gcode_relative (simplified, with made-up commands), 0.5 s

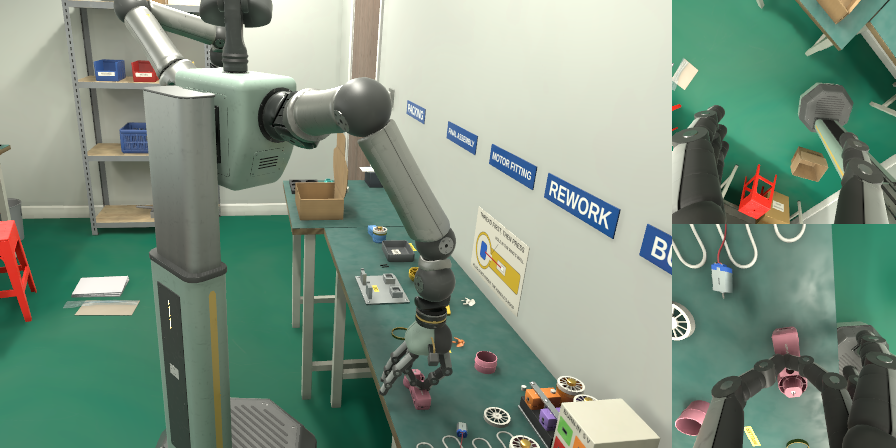R 28 -666 43, 0 -1 -100, -72 70 -1, 0, tips 0 -6 141, 23 85 142, 0 4 143, -23 78 145. L 314 465 374, 0 0 -100, 0 -100 0, 126, tips 0 76 145, 23 -74 147, 0 -74 147, -23 -74 147. Base. Camera -759 -1164 727, 67 65 -35, 71 -71 4

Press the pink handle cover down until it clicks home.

T1 G91 G1 X-0.2 Y-1.2 Z10.8
T1 M100 (thumb) 0.0 -24.8 14.2
T1 M100 (index) 0.0 17.6 -12.2
T1 M100 (middle) 0.0 34.0 25.1
T1 M100 (ring) 0.0 22.3 -13.8
T2 G91 G1 X-0.6 Y-1.4 Z0.6
